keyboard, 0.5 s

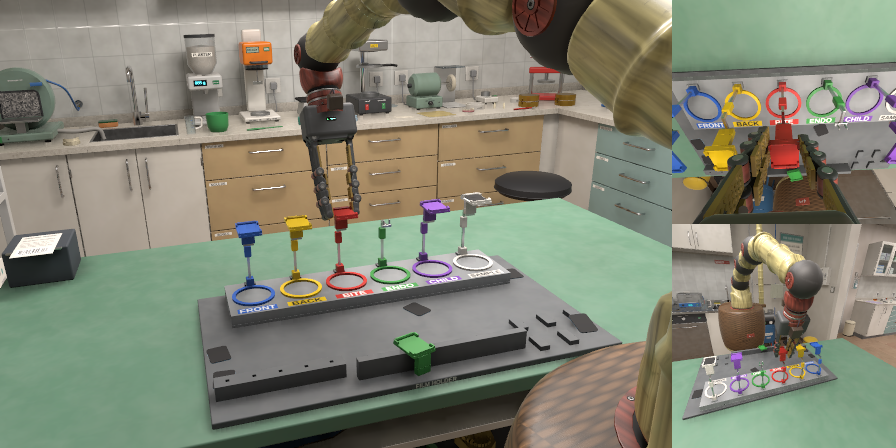R -3 313 970, 11 91 -40, 96 0 27, 36. Base. Camera 483, -1 34 94, 100 3 0

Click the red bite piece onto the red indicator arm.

> d1 r1 s2 x9
